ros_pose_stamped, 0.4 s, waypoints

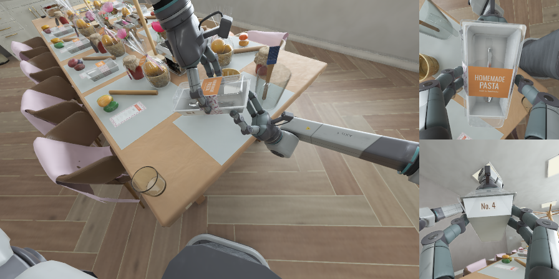R 554 49 958, -4 68 73, 100 4 2, 66, tips 0 -42 145, 12 43 147, -12 40 147. L 551 114 989, 6 -27 -96, -100 -4 -5, 87, tips 0 53 146, 12 -51 147, -12 -52 146. Camera 275 24 1212, 51 22 -83, 25 -96 -10
right_pose: {position: {x: 0.5542, y: 0.0486, z: 0.9583}, orientation: {x: -0.247, y: -0.270, z: -0.649, w: 0.667}}
right_gripper: {position: 0.0659}
right_thumb: {thumb_x: 0.0000, thumb_y: -0.0417, thumb_z: 0.1454}
right_index: {index_x: 0.0115, index_y: 0.0431, index_z: 0.1468}
right_middle: {middle_x: -0.0115, middle_y: 0.0395, middle_z: 0.1466}
left_pose: {position: {x: 0.5515, y: 0.1143, z: 0.9889}, orientation: {x: 0.711, y: -0.689, z: 0.118, w: 0.079}}
left_gripper: {position: 0.0869}
left_thumb: {thumb_x: 0.0000, thumb_y: 0.0526, thumb_z: 0.1458}
left_index: {index_x: 0.0115, index_y: -0.0509, index_z: 0.1467}
left_middle: {middle_x: -0.0115, middle_y: -0.0519, middle_z: 0.1464}

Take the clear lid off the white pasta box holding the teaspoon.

right_pose: {position: {x: 0.5539, y: 0.0486, z: 0.9585}, orientation: {x: -0.247, y: -0.270, z: -0.649, w: 0.667}}
right_gripper: {position: 0.0511}
right_thumb: {thumb_x: 0.0000, thumb_y: -0.0228, thumb_z: 0.1424}
right_index: {index_x: 0.0115, index_y: 0.0287, index_z: 0.1455}
right_middle: {middle_x: -0.0115, middle_y: 0.0229, middle_z: 0.1445}
left_pose: {position: {x: 0.5511, y: 0.1181, z: 1.0103}, orientation: {x: 0.711, y: -0.689, z: 0.119, w: 0.079}}
left_gripper: {position: 0.0716}
left_thumb: {thumb_x: 0.0000, thumb_y: 0.0468, thumb_z: 0.1459}
left_index: {index_x: 0.0115, index_y: -0.0483, index_z: 0.1470}
left_middle: {middle_x: -0.0115, middle_y: -0.0472, middle_z: 0.1466}
